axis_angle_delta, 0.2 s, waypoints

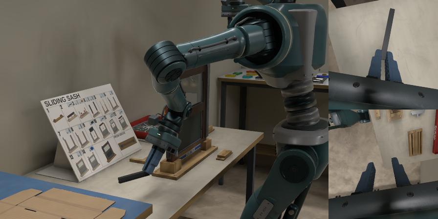R 278 -263 465, 0 -2 -100, 100 2 0, 34. L 329 360 94, 26 49 -83, 89 -46 0, 9. Base. Camera -308 1478 558, 45 -87 -21, -89 -46 0

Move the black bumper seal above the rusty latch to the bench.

right position: 0.0 0.0 0.0
left position: -0.1 0.3 -4.2; rotation: 0.98 -0.16 -0.11 2.2; gripper: 0.7
base: 0.0 0.0 0.0
